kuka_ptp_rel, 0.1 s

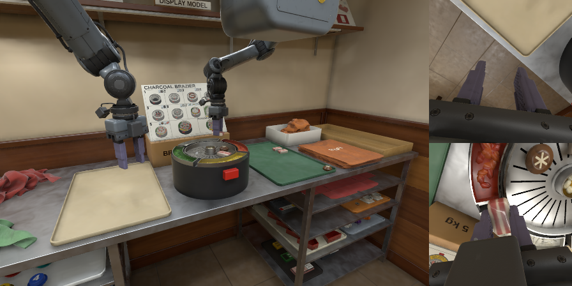R joints 66 17 -105 99 -72 -25 -39, 342 -47 188, 0 0 -100, -50 87 0, 28. L joints 68 97 -124 133 -41 -32 -51, 150 400 218, 0 0 -100, 31 -95 0, 44. Torso joints 739. Base. Camera -453 550 448, 77 -56 -30, -59 -81 -1

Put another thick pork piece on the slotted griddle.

R: PTP_REL {A1 -0.45, A2 -4.17, A3 0.15, A4 -3.37, A5 -0.45, A6 0.44, A7 2.99}
R: GRIP(23.3)
L: PTP_REL {A1 0.04, A2 0.07, A3 0.06, A4 0.08, A5 -0.13, A6 0.01, A7 0.05}
